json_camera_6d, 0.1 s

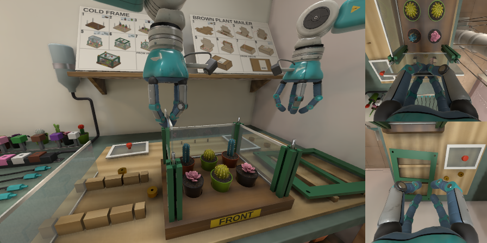R 328 -39 363, 0 96 29, 56 -25 79, 29, tips 0 -21 123, 21 0 123, 0 21 123, -21 0 123. L -30 -2 251, -1 96 26, 84 15 -53, 2, tips 0 7 123, 8 0 123, 0 -8 123, -8 0 123. Base. Camera 1109, 0 -96 -29
{"right": {"position": [0.328, -0.039, 0.363], "rotation": [-0.830, -0.160, 0.533, 0.557, -0.246, 0.793], "gripper": 0.029, "thumb": [0.000, -0.021, 0.123], "index": [0.021, 0.000, 0.123], "middle": [0.000, 0.021, 0.123], "ring": [-0.021, 0.000, 0.123]}, "left": {"position": [-0.030, -0.002, 0.251], "rotation": [0.549, -0.217, 0.807, 0.835, 0.152, -0.528], "gripper": 0.002, "thumb": [0.000, 0.007, 0.123], "index": [0.008, 0.000, 0.123], "middle": [0.000, -0.008, 0.123], "ring": [-0.008, 0.000, 0.123]}, "base": [0.000, 0.000, 0.000]}

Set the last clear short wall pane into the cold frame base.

{"right": {"position": [0.328, -0.039, 0.363], "rotation": [-0.830, -0.160, 0.534, 0.557, -0.246, 0.793], "gripper": 0.029, "thumb": [0.000, -0.021, 0.123], "index": [0.021, 0.000, 0.123], "middle": [0.000, 0.022, 0.123], "ring": [-0.021, 0.000, 0.123]}, "left": {"position": [-0.031, 0.033, 0.262], "rotation": [0.550, -0.218, 0.806, 0.835, 0.153, -0.528], "gripper": 0.000, "thumb": [0.000, -0.004, 0.116], "index": [-0.007, 0.002, 0.114], "middle": [0.000, 0.007, 0.114], "ring": [0.009, 0.002, 0.113]}, "base": [0.000, 0.000, 0.000]}
